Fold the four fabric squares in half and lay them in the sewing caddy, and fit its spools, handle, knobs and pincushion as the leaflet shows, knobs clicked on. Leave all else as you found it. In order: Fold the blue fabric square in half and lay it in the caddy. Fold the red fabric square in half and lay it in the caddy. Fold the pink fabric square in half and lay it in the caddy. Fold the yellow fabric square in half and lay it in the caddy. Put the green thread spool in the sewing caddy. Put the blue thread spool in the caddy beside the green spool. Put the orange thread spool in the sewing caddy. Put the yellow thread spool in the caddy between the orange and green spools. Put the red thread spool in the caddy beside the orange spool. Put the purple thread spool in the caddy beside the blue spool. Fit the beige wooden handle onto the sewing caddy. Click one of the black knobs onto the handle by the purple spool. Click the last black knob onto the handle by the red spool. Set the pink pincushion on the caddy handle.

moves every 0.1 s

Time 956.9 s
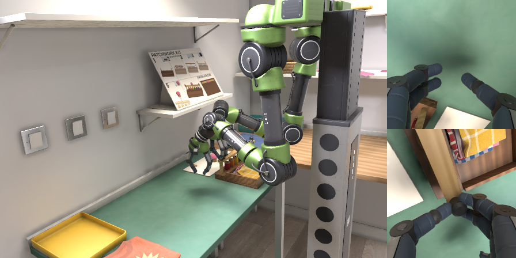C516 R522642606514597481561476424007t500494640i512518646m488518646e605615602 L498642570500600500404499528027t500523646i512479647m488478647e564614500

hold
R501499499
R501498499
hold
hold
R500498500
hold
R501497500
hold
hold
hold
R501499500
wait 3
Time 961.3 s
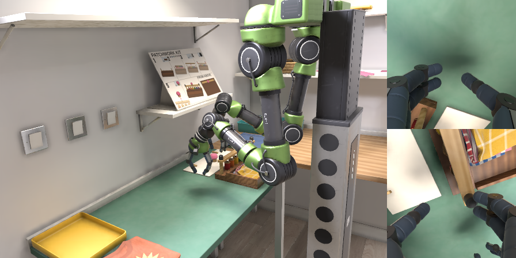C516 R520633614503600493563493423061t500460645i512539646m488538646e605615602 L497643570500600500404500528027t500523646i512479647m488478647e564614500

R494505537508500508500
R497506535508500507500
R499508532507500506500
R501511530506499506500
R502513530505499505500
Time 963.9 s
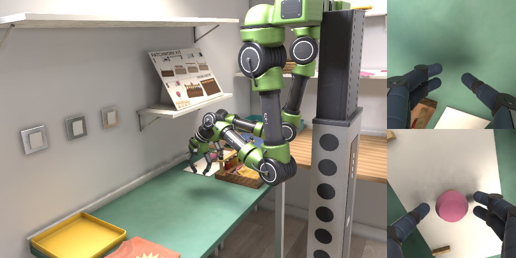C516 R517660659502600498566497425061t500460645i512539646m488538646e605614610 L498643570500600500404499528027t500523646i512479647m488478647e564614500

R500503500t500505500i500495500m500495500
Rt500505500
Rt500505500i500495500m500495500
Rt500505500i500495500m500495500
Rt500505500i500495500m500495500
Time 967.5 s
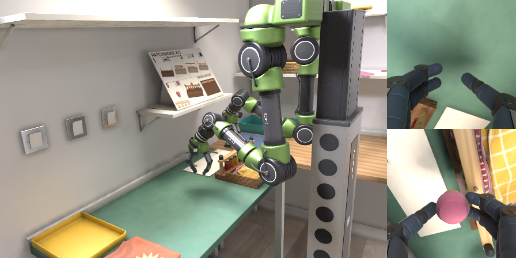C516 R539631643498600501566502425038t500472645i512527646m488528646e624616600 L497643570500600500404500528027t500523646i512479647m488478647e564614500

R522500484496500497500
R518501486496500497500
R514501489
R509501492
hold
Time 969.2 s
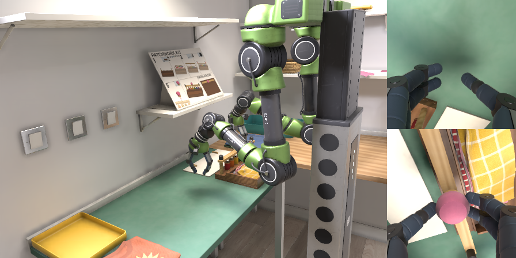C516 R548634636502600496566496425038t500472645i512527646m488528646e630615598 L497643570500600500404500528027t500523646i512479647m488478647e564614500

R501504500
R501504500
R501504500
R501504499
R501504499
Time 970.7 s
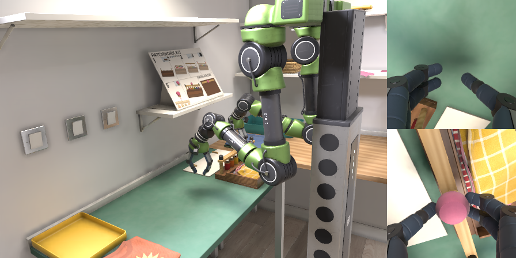C516 R547637636502600496566496425038t500472645i512527646m488528646e632615597 L498643570500600500404500528027t500523646i512479647m488478647e564614500

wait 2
R501500499
R501501499
R501502499
hold
R501503499
R501504499
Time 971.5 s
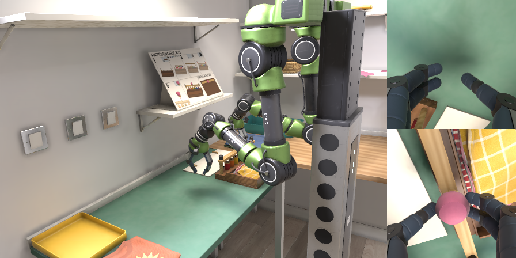C516 R548637636502600497566496425038t500472645i512527646m488527646e632615597 L498643570500600500404499528027t500523646i512479647m488478647e564614500

R501505499
hold
R501506499
R501507500
hold
Rt500509498i500492499m500493499
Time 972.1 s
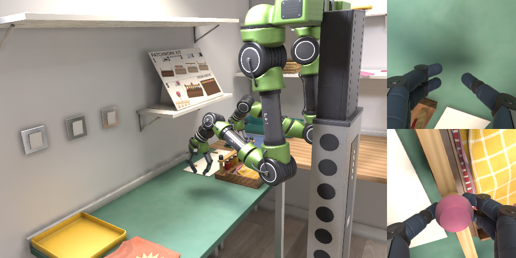C516 R548639636502600496566496425026t500479643i512522645m488522645e633615597 L498643570500600500404500528027t500523646i512479647m488478647e564614500

R501500499m500493499
hold
Rt500509497i500491498m500492498
hold
Rm500492498
R501500500
R501501500
R501502500
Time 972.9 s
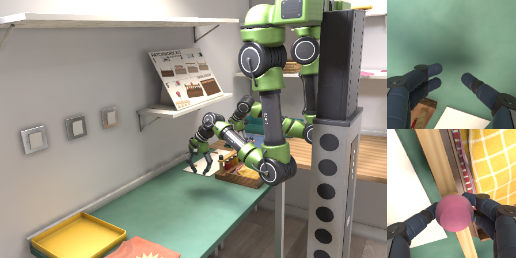C516 R548640636502600496566496425025t500480644i512522646m488522645e633615597 L497643570500600500404500528027t500523646i512479647m488478647e564614500

R500503499
hold
R500502499
hold
R501501500
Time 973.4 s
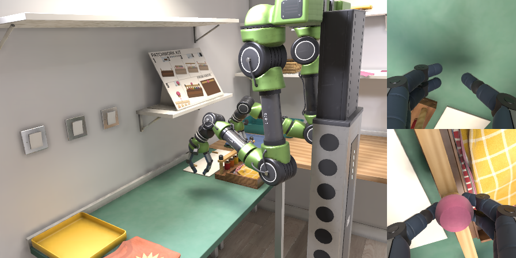C516 R547641636502600496566496425025t500480644i512522646m488521645e633615597 L498643570500600500404500528027t500523646i512479647m488478647e564614500

hold
hold
hold
Rt500505499i500495499m500495499
Rt500501500i500499500m500499500
Rt500499500i500501500m500501500
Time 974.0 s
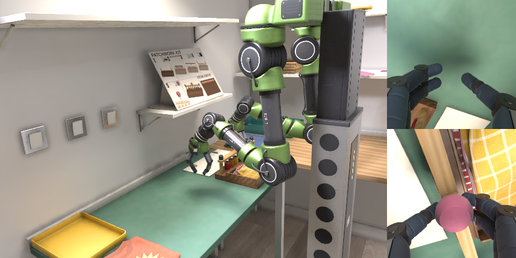C516 R548641636502600496566496425026t500479644i512522646m488522646e633615597 L498643570500600500404500528027t500523646i512479647m488478647e564614500

Rt500498500i500503500m500503500
Rt500497500i500504500m500504500
Rt500493500i500507500m500507500
Rt500484501i500515501m500515501
Rt500483501i500514501m500515501
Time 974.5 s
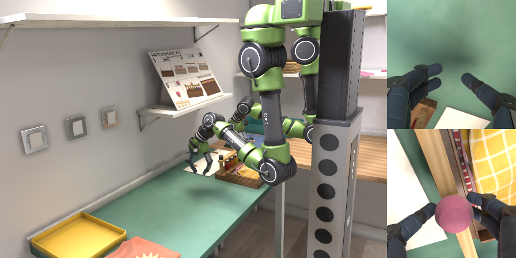C516 R548641636502600496566496425048t500468645i512533647m488533646e634615597 L498643570500600500404500528027t500523646i512479647m488478647e564614500

Ri500511500
hold
hold
Ri500501500
Rt500499500
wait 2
R501498499 L501498499
R501494499e500495500 L501494499e500495500
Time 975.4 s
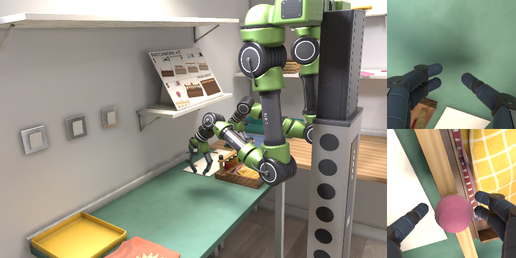C516 R548641636502600496566496425065t500458645i512541646m488540647e634615597 L498643570500600500404500528027t500523646i512479647m488478647e564614500

R501487499e500488500 L501488500e500488500
R501479500e499480500 L501480500e500480500
R501472500e498475500 L501472500e499475501
R501467500e497473501 L501467499e499473502
R501468499e498473501 L500467499e499473502
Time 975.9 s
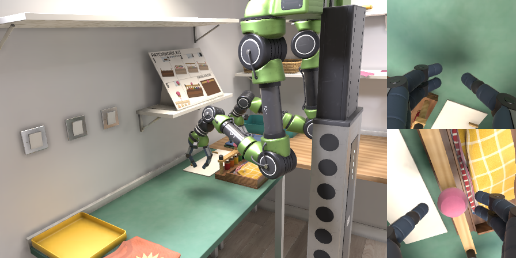C516 R548632636502600496566496425065t500458645i512541646m488540647e633607597 L498634570500600500404499528027t500523646i512479647m488478647e564607500

R501470499e499473500 L500470499e499473501
R500472499e499473500 L500471500e500473501
R500472499e499473500 L501472500e500472500
R501473499e500472500 L501472500e500472500
R501473499e500472500 L501473499e500472499
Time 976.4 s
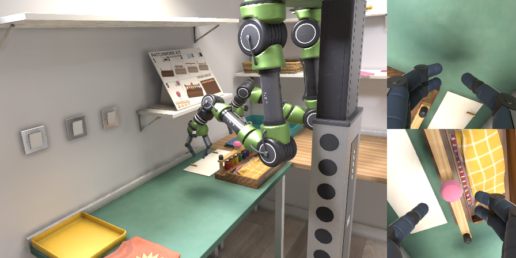C516 R547621636502600496566496425065t500458645i512541646m488540647e633596597 L497622570500600500404500528027t500523646i512479647m488478647e564596501

R501473500e500472500 L501473499e500472500
R501472500e500472500 L501472499e500472500
R501473500e500472500 L501472500e500472500
R501474499e501472500 L501473500e500472499
R501478499e502472499 L501478500e501472498
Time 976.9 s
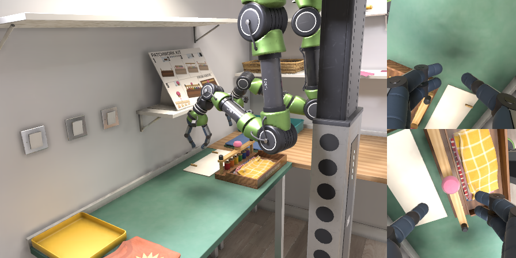C516 R548610636502600496566496425065t500458645i512541646m488540647e633585597 L498611570500600500404500528027t500523646i512479647m488478647e564585501

R501484499e502478499 L501484499e502478498
hold
hold
hold
hold
Rt500493500i500507500m500508500 L501499499t500507500i500492500m500493500
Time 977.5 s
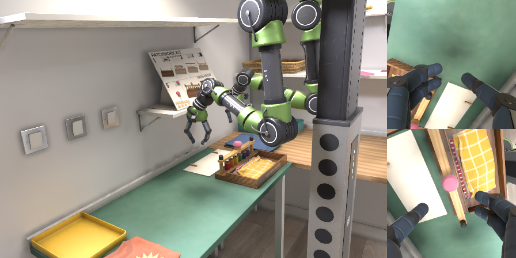C516 R548606636502600496566496425065t500458645i512541646m488540647e634580597 L498608570500600500404500528027t500523646i512479647m488478647e564579500

R502498499t500484500i500516500m500516500 L502499498t500516500i500484500m500484500
R504498498t500477500i500523500m500523500 L504499497t500523500i500476500m500477500
R506498497500501500500t500474500i500527500m500526500 L505498496t500526500i500473500m500473500
R508498496t500483501m500519500 L507498495t500527500i500472500m500472500
R509498495501502501500t500489500m500511499 L507497495t500528500i500472500m500475500
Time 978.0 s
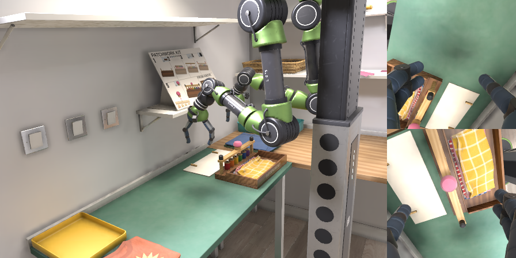C516 R549606636502600496565496424119t500432646i512568647m488568647e635579596 L498608569500600500404500528078t500548646i512453647m488453647e565579499

R510497495501502501500 L508497494t500519500i500478499m500481500
R510497495501502501500 L508497494t500514499m500486499
R510497495501502500500 L509498493t500506499m500492499
R509498495501502500500 L509498494i500498500
R509498495501502500500 L509497494
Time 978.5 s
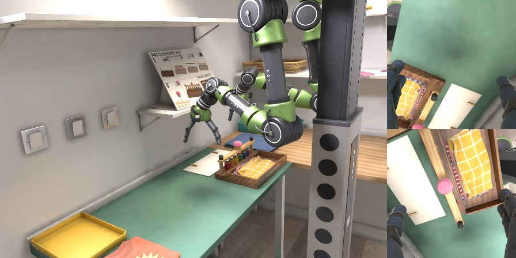C516 R553605634501600498563497422126t500425646i512574647m488574646e639579595 L502607567500600500404499528126t500575645i512426646m488426647e567578496

R510498495501502501500 L508497494
R510497495 L508498493
R510497496501502501500 L508498493
R510497496 L509497494
R509498496501502500500 L508497494
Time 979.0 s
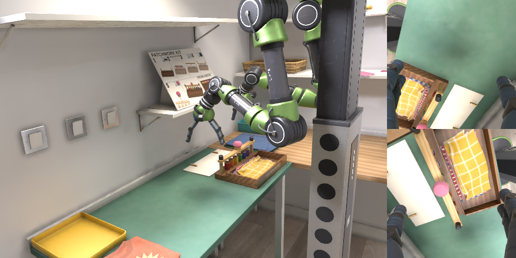C516 R556604632500600499561499421126t500425646i512574647m488574646e644577594 L505606565499600500404499528126t500575645i512426647m488426647e569577492

R508498495 L508498494
R508499496 L507498495
R506498497500501500500
R505499498 L504499498
hold
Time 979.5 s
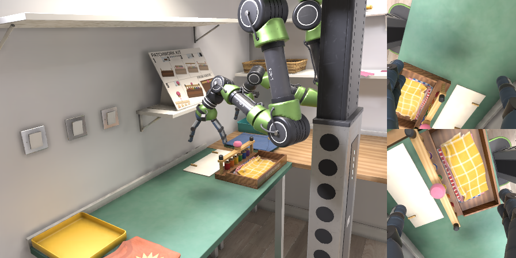C516 R559603631500600499560499420126t500425646i512574647m488574646e647577594 L507605563499600500404499528126t500575645i512426647m488426647e570577490

hold
hold
hold
hold
hold
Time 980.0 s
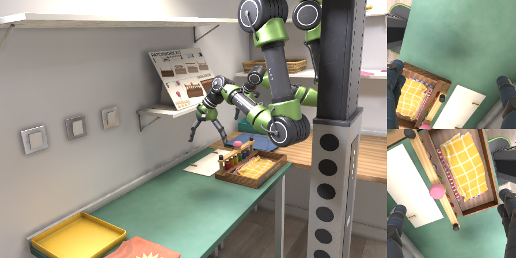C516 R559604631500600499559499420126t500425646i512574647m488574646e647576594 L508605563500600500404499528126t500575645i512426647m488426647e570576489

hold
hold
hold
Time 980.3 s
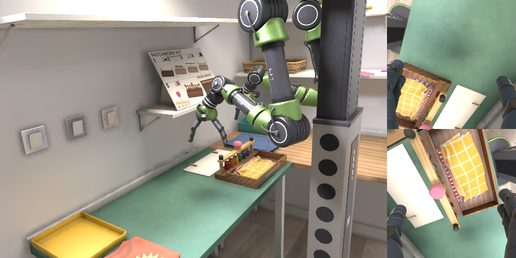C516 R559604631500600499559499420126t500425646i512574647m488574646e647576594 L508605563500600500404499528126t500575645i512426647m488426647e570576489

hold
R500499499
done
